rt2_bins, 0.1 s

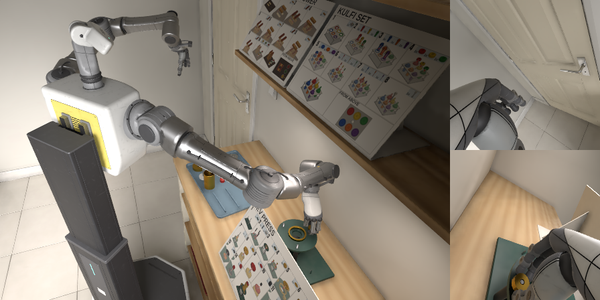R 318 -748 118, 0 0 -100, -89 -45 0, 20, tips 15 31 134, 27 69 136, 7 67 136, -11 47 60. L 662 82 488, 0 0 -100, -94 -35 0, 104, tips 9 10 133, 25 -112 135, 6 -113 135, -11 -113 131. Base. Camera -555 -843 1083, 70 39 -59, 49 -87 1

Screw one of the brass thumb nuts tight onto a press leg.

0 129 128 129 127 127 162 202 128 128 128 128 128 128 128 129 128 128 128 128 128 128 128 128 128 128 0 128 128 128 128 128 128 128 128 128 128 128 128 128 128 128
